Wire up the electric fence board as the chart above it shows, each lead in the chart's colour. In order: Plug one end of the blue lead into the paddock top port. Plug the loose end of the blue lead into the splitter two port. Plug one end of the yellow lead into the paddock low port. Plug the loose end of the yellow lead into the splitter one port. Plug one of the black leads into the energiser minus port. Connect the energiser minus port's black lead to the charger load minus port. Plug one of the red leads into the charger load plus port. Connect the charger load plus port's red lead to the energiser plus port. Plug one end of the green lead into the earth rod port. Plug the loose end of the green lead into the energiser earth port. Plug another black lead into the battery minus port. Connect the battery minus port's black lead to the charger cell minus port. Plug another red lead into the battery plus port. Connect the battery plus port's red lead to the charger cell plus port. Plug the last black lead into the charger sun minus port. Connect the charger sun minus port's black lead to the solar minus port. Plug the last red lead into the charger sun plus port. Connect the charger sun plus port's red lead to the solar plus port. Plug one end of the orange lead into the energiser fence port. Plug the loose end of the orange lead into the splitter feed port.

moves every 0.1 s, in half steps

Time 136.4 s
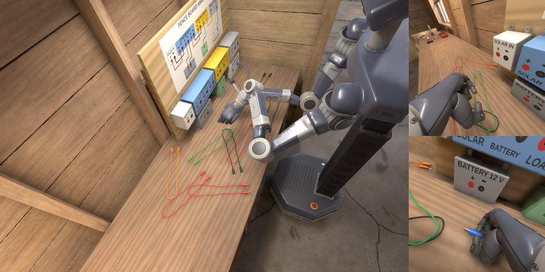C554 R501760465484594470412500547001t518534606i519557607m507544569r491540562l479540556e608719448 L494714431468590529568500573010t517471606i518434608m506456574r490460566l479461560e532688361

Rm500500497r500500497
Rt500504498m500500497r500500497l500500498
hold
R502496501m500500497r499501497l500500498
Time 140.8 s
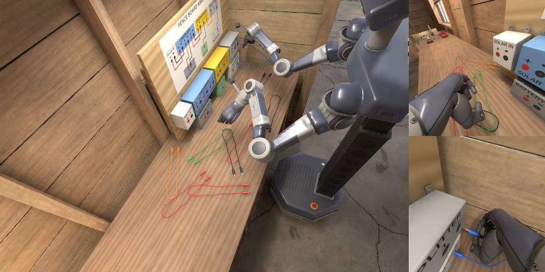C554 R538712588463591518543499590001t518534606i518557608m507545563r490543556l478542551e581691488 L494713431468590529568500573010t517471606i518434608m506456574r490460566l479461560e532688361

hold
hold
hold
hold
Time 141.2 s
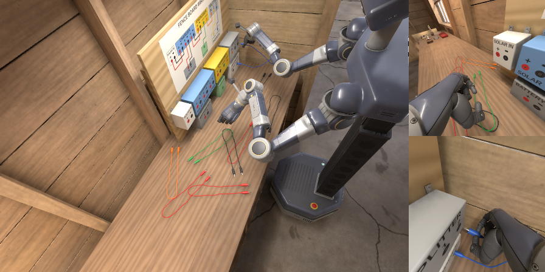C554 R538713588463591518543499590001t518534606i518557608m507545563r490543556l478542551e581691488 L494713431468590529568500573010t517471606i518434608m506456574r490460566l479461560e532688361

R503498497
hold
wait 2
R498498499496502494500
R496496500491502485500
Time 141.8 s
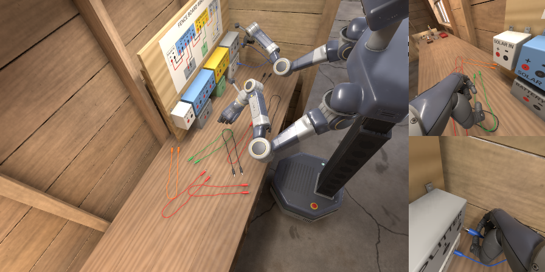C554 R537712588467593517544500590001t518534606i518557608m507545563r490543556l478542551e581691489 L494713431468590529568500573010t517471606i518434608m506456574r490460566l479461560e532688361

R494494500490502481500
R494494500492502484500
R493496501496500490500
R494498504
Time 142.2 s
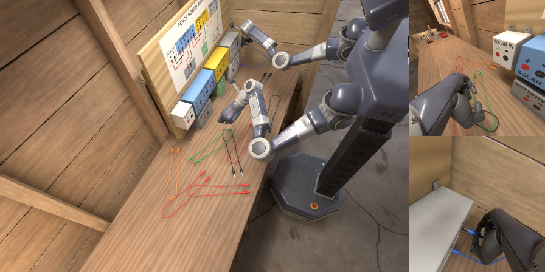C554 R536712588477596512545499590001t518534606i518557608m507545563r490543556l478542551e580684494 L494714431468590529568500573010t517471606i518434608m506456574r490460566l479461560e532688361

R494498504500500500500
R494498504
R494498504
R497498503
